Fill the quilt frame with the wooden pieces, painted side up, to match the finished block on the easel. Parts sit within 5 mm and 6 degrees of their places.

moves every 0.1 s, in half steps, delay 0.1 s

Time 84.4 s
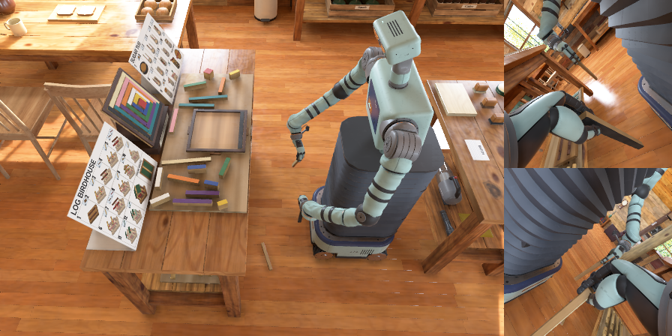C553 R559870546500599487523487404000t499540600i519540604m503548606e610794593 L558883476498599513522513403004t514470604i520452606m504455605e607796416

R482400543509486508500
R485398540512482508500
R488396537515478511500
R490394534516476512500
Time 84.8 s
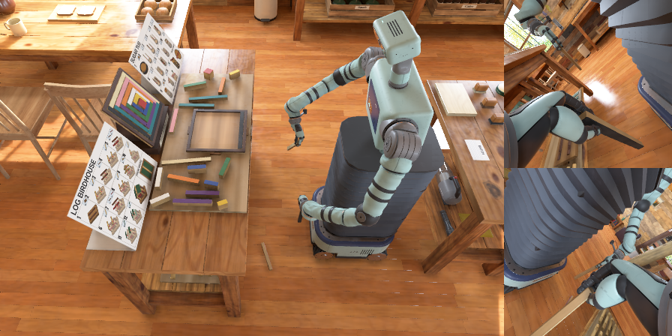C553 R556849556493600496535498406000t499540601i519540604m503548606e609785609 L558883476498599513523513403004t514470604i520452606m504455605e607796416

R494394530518474513500
R494392527519472515500
R494392527520472513500e469436537
R496392529520472513500
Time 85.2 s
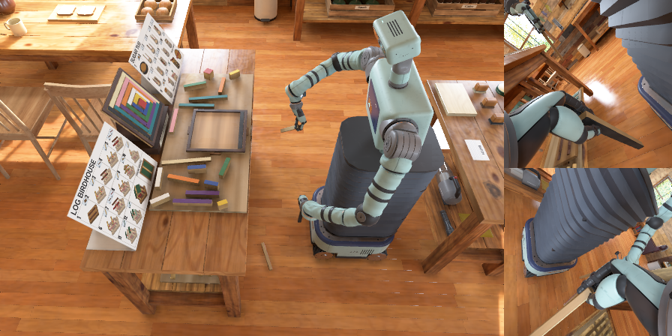C553 R554826563482598508552516416000t499539601i519540605m503548606e605771620 L558883476498599513523513403004t514470604i520452606m504455605e607796416

R496394529522472515500t522515495i497486493m501491496 Lt504479492m500499501
R496398526522472515500
R494406524521470516500
R491420522521470516500
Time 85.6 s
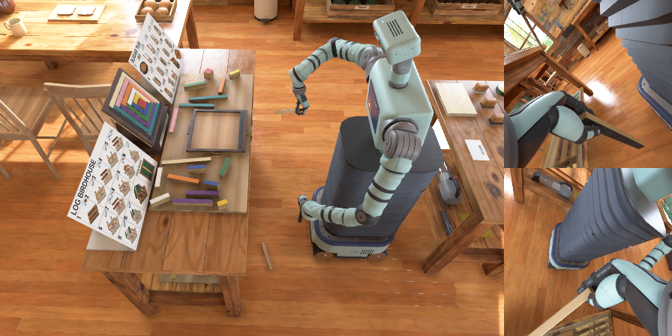C553 R553803570468593518565536433000t499539601i519540605m503548606e599755627 L558883476498599513523513403005t513470605i520452606m504454606e607796416

R488438519523470516500
R485456516525468517500
R482468514524468519500
R484474512524468519500e484494494 Lm500501499
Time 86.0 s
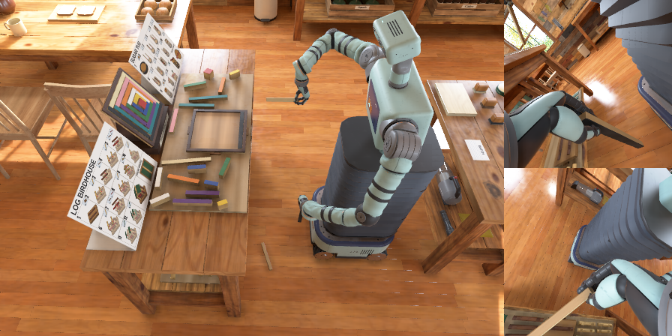C553 R549792574451584524573555458000t499539601i518540605m503548606e594745629 L558883476498599513523513403005t513470605i520452606m504454606e607796416

R485476511525468517500e485500492
R484476512524468519500e490496493
R484478512524470519500
R484480512524470519500
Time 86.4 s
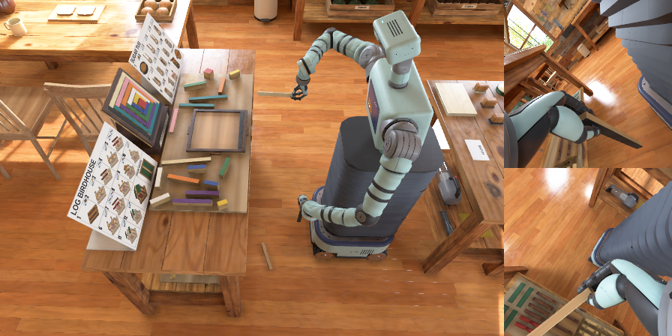C553 R544787577434571524571569487000t499539601i518540605m503548606e592743628 L558883476498599513522513403005t513470605i520452606m504454605e607796416

R476482511522470517500
R465488509519474515500
R448496510516480512500
R430506509510486509500
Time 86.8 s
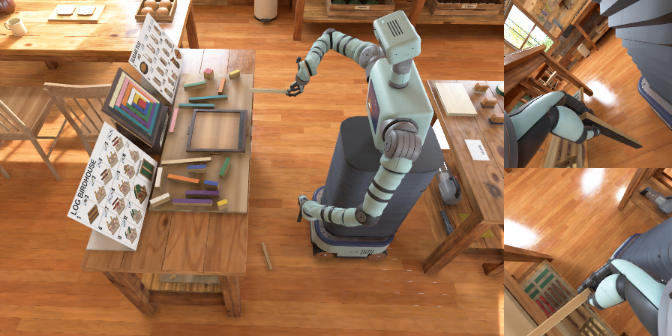C553 R537784579422560519562577513000t499539601i518540605m503548606e591744628 L558883476498599513523513403005t513470605i520452606m504454605e607796416

R415512507507492507500
R405518506504494504500e468548460 Lt507479491i497521490
R407522504502496504500
R417526502502498504500
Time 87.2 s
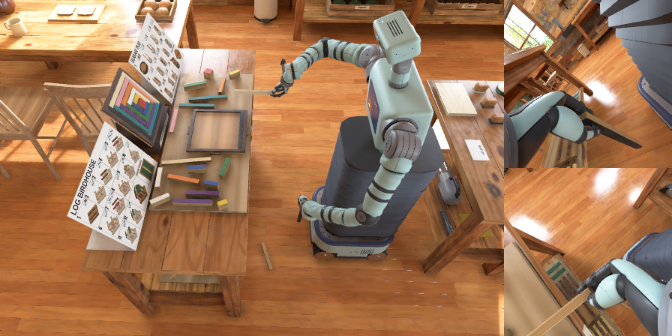C553 R517787581419556516559578521000t499539601i518540605m503548606e586752622 L558883476498599513523513403005t513470605i518451606m504454605e607796416

R435528503502498504500
R458532502 Lt504479491i499521490m500499501
R477532501 Lt502486495i500516494m500498501
R493530499
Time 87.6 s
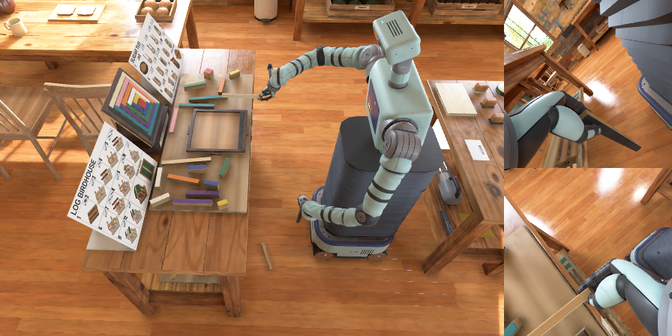C553 R504795582418555516557579523000t499539601i518540605m503548606e580758614 L558883476498599513522513403005t516470605i518451606m504455605e607796416

R501524499 Li498517493
R501516499 Li497518492
R501508499
Lt503485494m500501499
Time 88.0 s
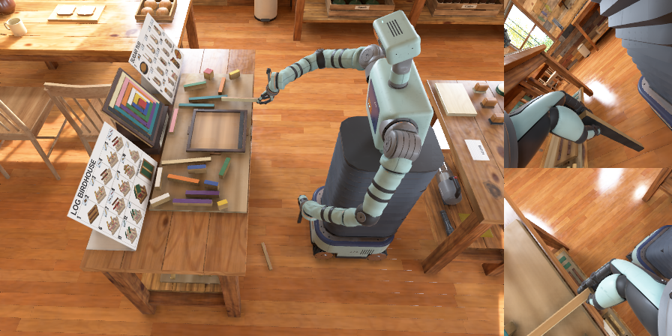C553 R503800582418555516557579522000t499539601i518540605m503548606e581761613 L558883476498599513522513403006t515470605i515451606m504454605e607796416

Lt500485495i503516494
hold
Lt497484494
hold
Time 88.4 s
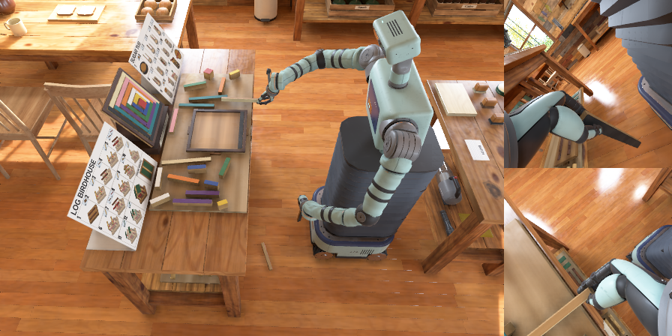C553 R503800582418555516557579522000t499539601i518540605m503548606e581761613 L558883476498599513523513403006t517471605i515451606m504454605e607796416

R503496500
Lt498483494i502517493m500501500
R503496500 Lm500502500
Lt500482494
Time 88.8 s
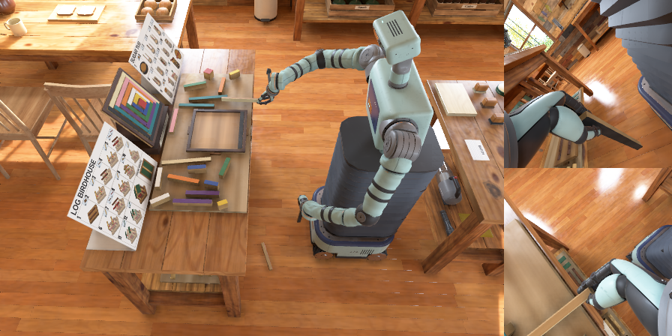C553 R503800582418555516557579522000t499539601i518540605m503548606e581761613 L558883476498599513522513403006t512471605i519452606m504454605e607796416

R503496500 Lt504483494m500505497
Lt508484494m500506496
L501496499t510485494i494515492
R503500500501498501500 L498488490t510484494i494516492
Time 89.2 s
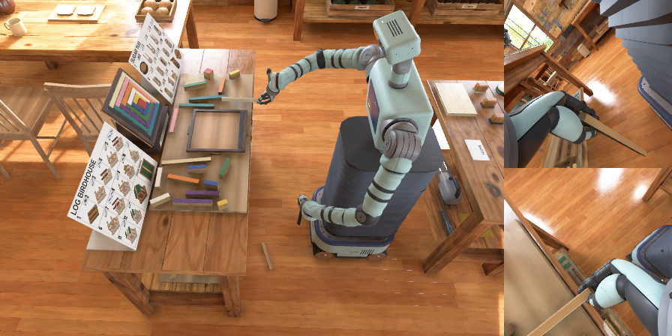C553 R503800582418555516557579522000t499539601i518540605m503548606e581761613 L558883476498599513522513403000t508468604i523454605m503456604e607796416

R503506500503496503500 L495478479499502501500t510484494i494517492m501503499
R504510498504494504500 L491462462497504503500
R504512498504494504500 L486450447497504503500t509482493i499518492m501500500
R503512500503496503500 L481438432496504504500t507481492i498521490
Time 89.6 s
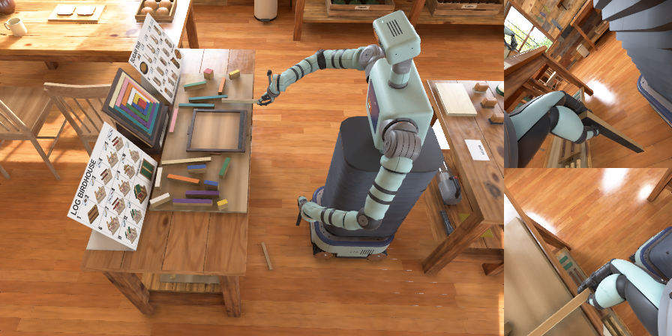C553 R503802582416553515555580526000t499539601i518540605m503548606e582762613 L556877470496599511521512403003t512470604i518451606m504458603e607793410

R503512500 L477428422495504506500t506480491
R503508500501500501500 L475424418495506506500i501521491m499499501
R503504500 L476424416494506503500t502480492i499522490
L478424418493506505500i497521490m500502499
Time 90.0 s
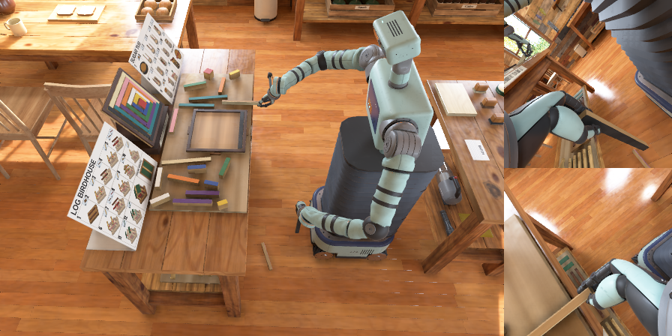C553 R504805582416552514554580528000t499539601i518540605m503548606e583764613 L551862453492599507517508402003t514469604i519451606m504457603e608783395

L476422419492508506500
L478418426490510508500
L481412434488512510500
L486406444481518515500t507481492i496521490
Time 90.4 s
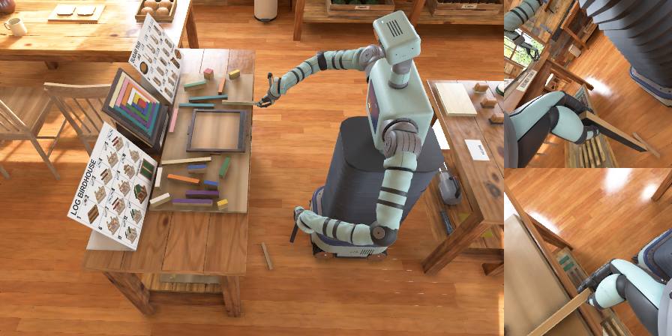C553 R504805582416552514554580528000t499539601i518540605m503548606e583764613 L545845435487599501510502401002t512469604i520452606m504458603e607769383

L491400451477522517500
L492394458474524520500
L494392462471526523500
L495392463471526523500
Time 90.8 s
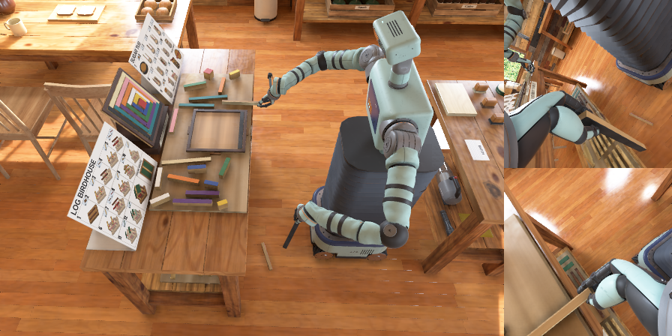C553 R504805582416552514554580528000t499539601i518540605m503548606e583764613 L542822425472595486494484401002t512470604i518451606m504459603e608751374

L494392465471526523500
L496394466471526523500
L496398466471526523500
L494410471470526524500
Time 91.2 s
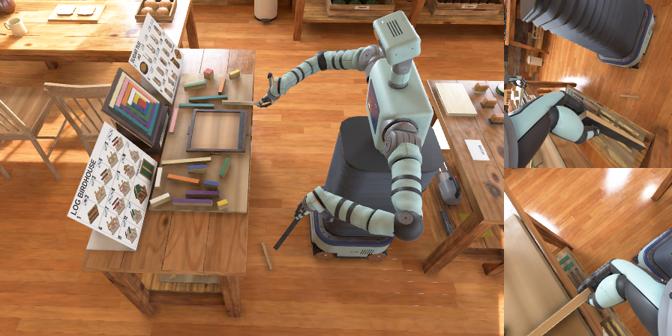C553 R504805582416552514554580528000t499539601i518540605m503548606e583764613 L540799416451583474480461410002t513470604i518451606m504459603e610729369

L492426476470528524500
L494446483469528526500
L492462490467528527500
L491472495466530526500t506480492m500499500
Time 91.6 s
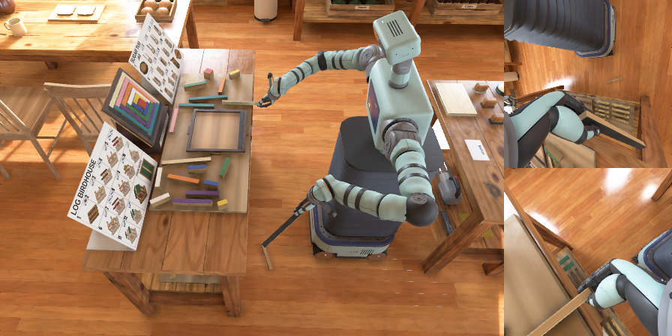C553 R504805582416552514554580528000t499539601i518540605m503548606e583764613 L537784411430565469473437427002t513470604i518451606m504459603e613710371

L490478496466530526500
L490482496467530527500
L490482496466530528500
L491482495466530528500
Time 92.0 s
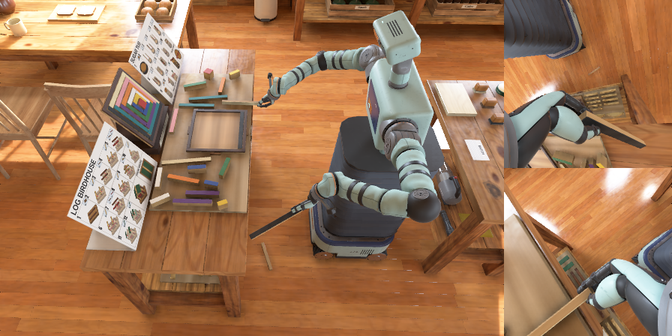C553 R504805582416552514554580528000t499539601i518540605m503548606e583764613 L534780411413541474474416453003t514470604i518451606m504458603e613706372

L490482496467530527500
L484484496467528527500
L477490498469526526500
L462504500475522521500
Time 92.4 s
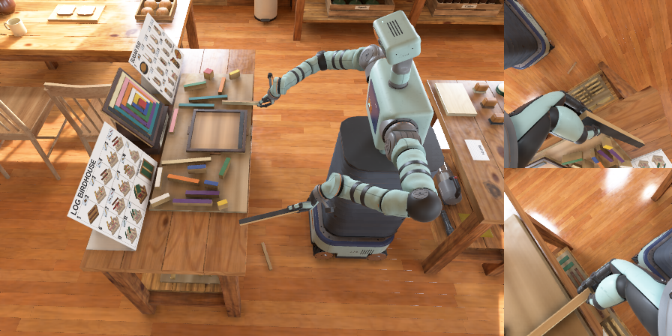C553 R504805582416552514554580528000t499539601i518540605m503548606e583764613 L530776410402517488486403481003t514470604i518451606m504458603e614705372

L445516504481518518500
L428530510485514513500
L416540515489508509500
L419540518492506506500
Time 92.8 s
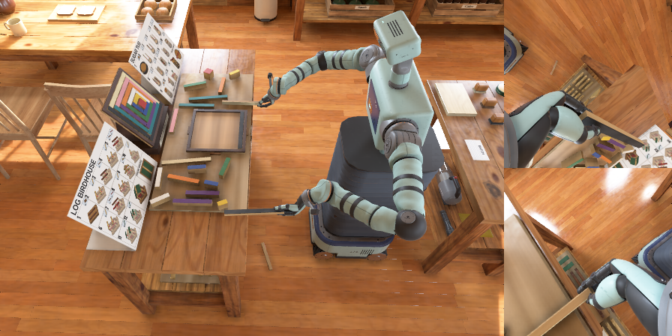C553 R504805582416552514554580528000t499539601i518540605m503548606e583764613 L516781412400504499496400495003t514470604i518451606m504458603e611727369

L430536517495506506500
L451524512497504503500
L471514508499502501500
L487506505t504480492m500500501
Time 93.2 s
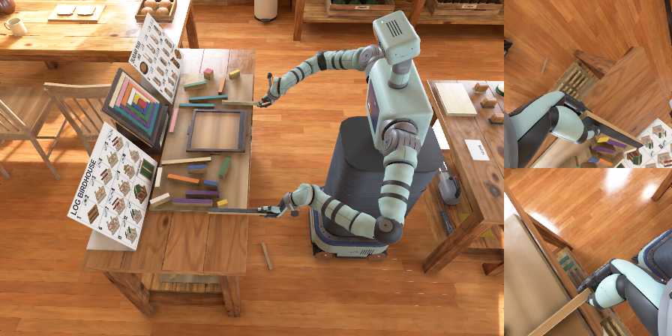C553 R503805582416552514554580528000t499539601i518540605m503548606e583764613 L502788415400501503499400500003t514470604i518451606m504458603e601745373

hold
hold
hold
hold
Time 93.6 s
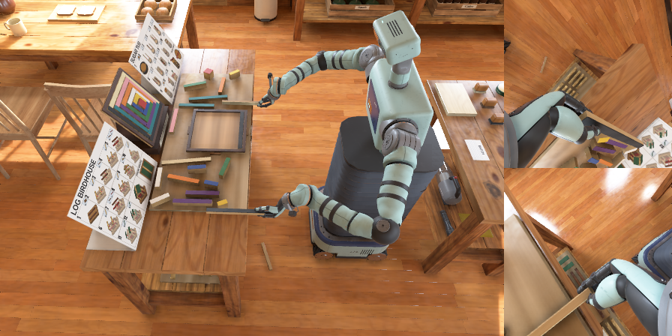C553 R504805582416552514554580528000t499539601i518540605m503548606e583764613 L501789416400501503499400500003t513470604i518451606m504458603e600747374

R502496491t512507499i498492497m500495498 L500506503503500500500
R502496486t501500500i500499500m500499500 L497518503507502498500
R501496490t500499500i500501500m500501500 L494530503513502498500
Rt501499500i501501500m500502500 L492538506517502496500
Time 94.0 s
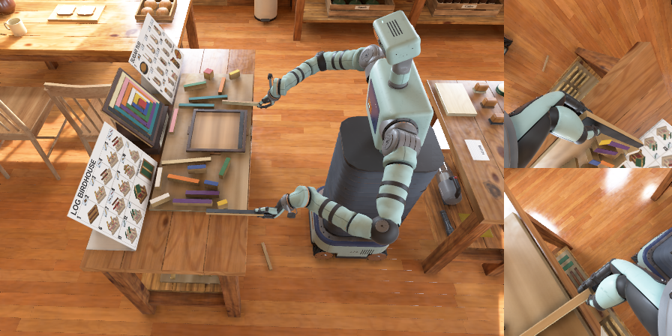C553 R504805580416552514554580528000t497537601i518542606m503548607e582764612 L500792416400502504498400496003t513470604i518451606m504458604e600748375

Rt502499500i500502499m500503499 L493544507518504495500
Rt503499500i501506500m500503499 L495542506517504496500
Rt509491502i501513499m500507499 L497536506513502498500
Rt512482503i500520499m500511500 L499528504507502498500
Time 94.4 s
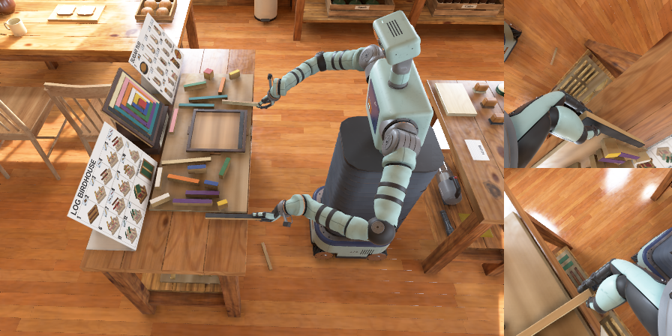C553 R503805580416552514554580528000t497535601i519544606m503551606e582764612 L498802417400504506495402483003t513470604i518451606m504458604e599752377

Rt513476502i499525496m500513500 L500524503
Rt510484501i498515499m501509499 L501520501
Rt505493501i499504501 L503514500
R504498501t502500501m500501500 L503508500
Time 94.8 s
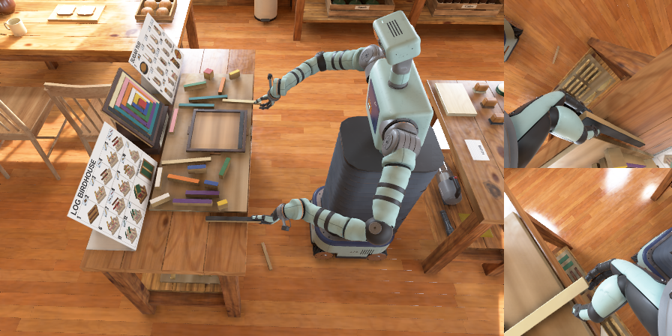C553 R503805580416552514554580528039t512514603i518567603m503564605e582764612 L497808418400505507494402481003t513470604i518451606m504458604e598756378

R510498501e506508500
R518496501
R533496500
R544498499
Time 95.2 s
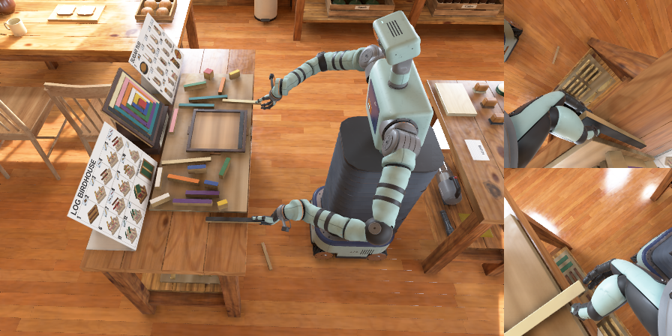C553 R506805580415551514553580528037t513515604i518564605m503564606e584765612 L497809418400505507494402481003t513470604i518451606m504458604e599757379

R544498499
R535498500
R521498500
R507498501
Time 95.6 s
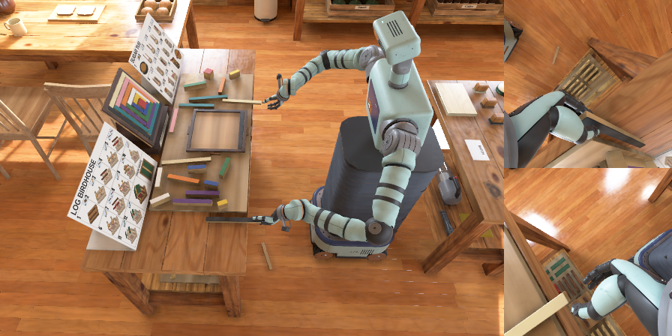C553 R515805580415551514553580528037t513515604i518564605m503564606e588765616 L497809418400505507494402481003t513470604i518451606m504458604e598757379

hold
hold
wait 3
L503496503
hold
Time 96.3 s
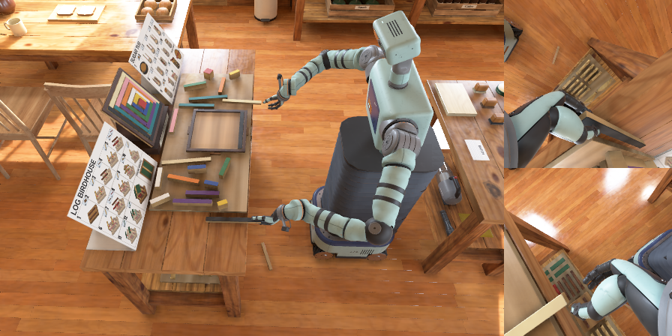C553 R515805580416552514553580528037t513515604i518564605m503564606e589765616 L497809418400505507494402481003t513470604i518451606m504458604e598757379

hold
hold
R504498504493498510500t500503500i500498500m500498500 Lt502490497i499511496
R506502508486498525500t500507499i500495499m500497499 Lt499500500i500501500
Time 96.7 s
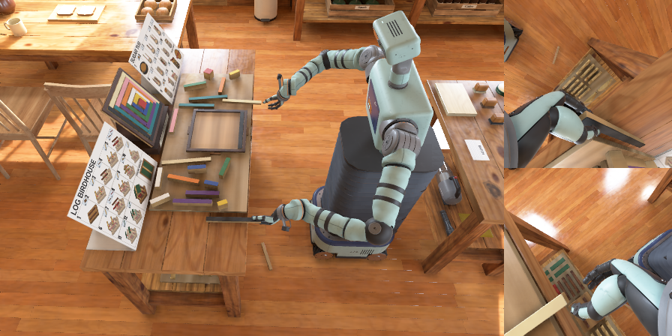C553 R515805580416552514553580528037t513515604i518564605m503564606e589765616 L498809418400505507494402481003t513470604i518451606m504458604e599757379

R508504512479498538500t500502500i500498500m500498500 Lt500501500i500499500m500499500
R509504514474498547500t500499500i500501500m501500500 Lt500501500i500498500m500498500
R509504514471496552500i500502500m500501500 Lt501502499i500498499m500497500
R508504512473492551500i500501500 Lt501502499i500498499m500496500
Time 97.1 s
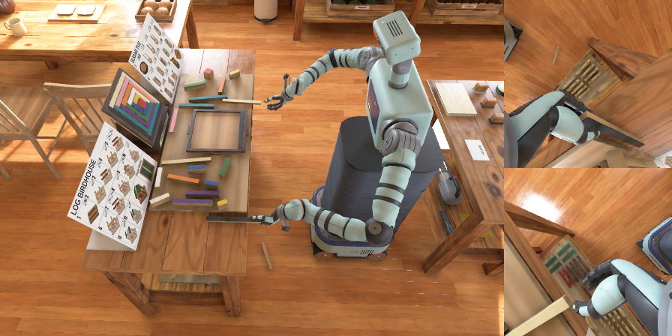C553 R515806582405530507531594516031t513518604i518561605m503562605e601767622 L498809418400505507494402481007t513472605i518449606m504457603e599757379

R503502511476478538500 L501498499499508501500t500507500i500492499m500488501
R499500510484464523500 L501498496496516502500t500512500i499488499m500484501
R495500509492452512500 L504498493493524505500t499510501i499490500m500485502
R490500508497444503500 L505498491489532506500t500506500
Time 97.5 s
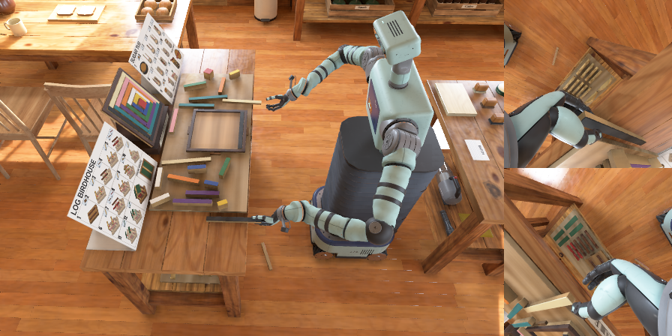C553 R515806583401502490502600501034t513516604i518562605m503563605e614764628 L498809418401504513494402483021t513478604i518443605m504447604e598754378

R485496508500446500500 L505498491488536508500i500499500m499496501
R478496510500456500500 L504498490488538508500
R468494511500474500500 L504498490489538506500
R461494510500490500500 L505496488489534506500
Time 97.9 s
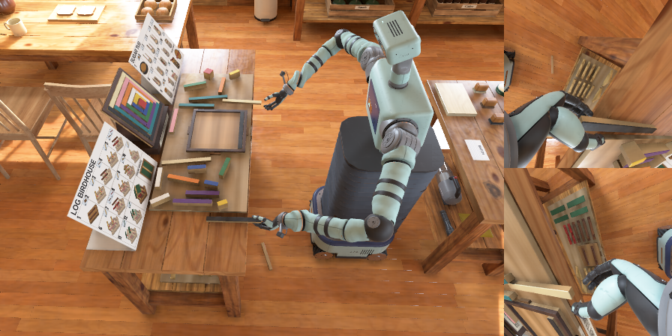C553 R512806583411500453500600500034t513516604i518562605m503563605e606746633 L498809417408501538496400493033t513484604i518438605m503438606e594744376

R468496506 L505496491490528505500
R479496502 L506496497494520503500
R489496501 L504496498
L503496500499504501500
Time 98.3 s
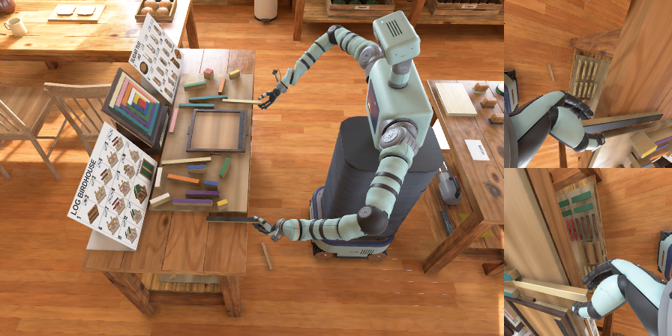C553 R505806585414500450500600500034t513516604i518562605m503563605e598741632 L499809415418500557500400500034t513484604i518438605m503438606e588735377

hold
L503498500
Rt500503500i500498500m500497500 Lt500497500i500502500m500503500
R503496500t500505500i500496500m500495500 L501498501500502500500t500494500i500504500m500506500
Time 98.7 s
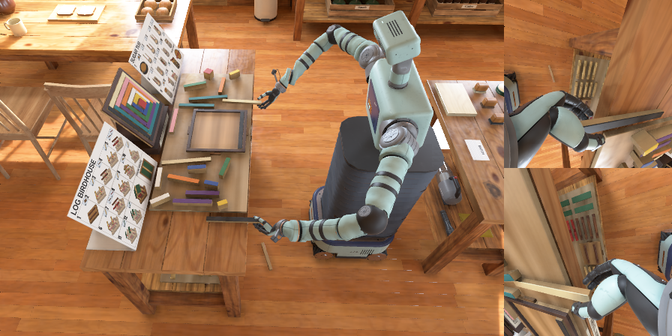C553 R504806585414500450500600500034t513516604i518562605m503563605e597740631 L499809415419500558500400500033t513484604i518438605m503438606e588735377

Ri500496500 Li500504500
R501496501t500504500i500496500m500495500 L503498500500502500500t499495500i500504500m500506500
Rt500504500i500496500m500495500 Lt499496500i500504500m500506500
Rt500504500i500496500m500495500 L501496501t500496500i500504500m500506500
